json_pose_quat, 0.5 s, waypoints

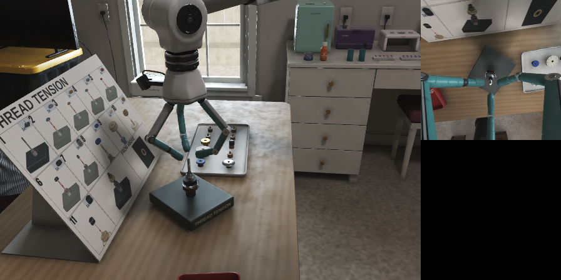R 569 -43 99, 0 0 -100, -47 -88 0, 29, tips 0 -21 167, 18 11 167, -18 11 167. Base. Camera 300 582 494, 30 -84 -45, -95 -32 -3
{"arm": {"position": [0.569, -0.043, 0.099], "rotation": [0.002, 0.970, -0.243, -0.001], "gripper": 0.029, "thumb": [0.000, -0.021, 0.167], "index": [0.018, 0.011, 0.167], "middle": [-0.018, 0.011, 0.167]}, "base": [0.000, 0.000, 0.000]}

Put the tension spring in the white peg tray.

{"arm": {"position": [0.570, -0.043, 0.051], "gripper": 0.018, "thumb": [0.000, -0.019, 0.168], "index": [0.014, 0.008, 0.167], "middle": [-0.015, 0.009, 0.166]}}
